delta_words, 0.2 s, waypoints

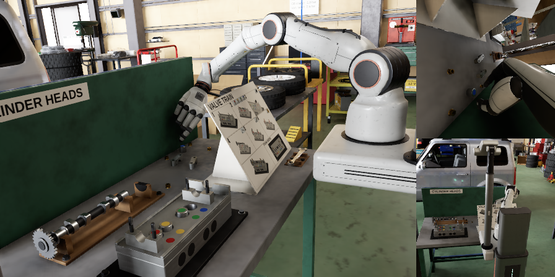R -126 405 1380, -56 83 -3, 2 -3 -100, 25, tips 21 34 176, 21 99 178, 9 62 106, -14 57 94, -30 56 85. Base. Camera 476, -2 29 96, 100 6 0

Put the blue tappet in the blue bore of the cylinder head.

R down 11 near 1 ccw 1t500500500i500500500m500500500r500501500l500500500 B500500500
